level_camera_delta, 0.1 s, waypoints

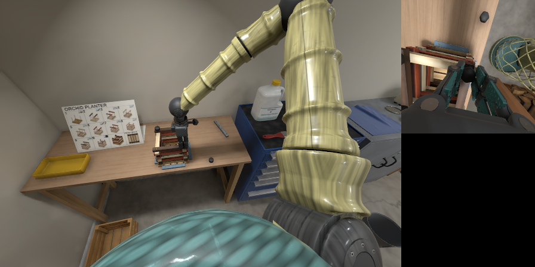R -93 600 510, 0 100 0, 8 0 -100, 26. Base. Head -27 46. Camera 781, 0 72 69, 100 0 0

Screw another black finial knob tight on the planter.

R499502500500530499474 B500500500
